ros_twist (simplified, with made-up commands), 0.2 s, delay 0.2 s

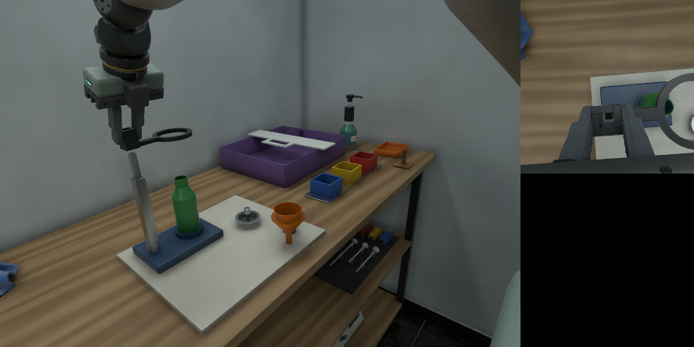R 699 234 284, 41 0 -91, 0 -100 0, 25. Base. Camera 146 463 418, 65 -66 -38, -73 -68 -6

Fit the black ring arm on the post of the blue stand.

twist: {linear: {x: 0.002, y: 0.000, z: -0.043}, angular: {x: 0.00, y: 0.00, z: 0.00}}
gripper: {position: 0.014}
cmd_vel: {linear: {x: 0.000, y: 0.000}, angular: {z: 0.00}}
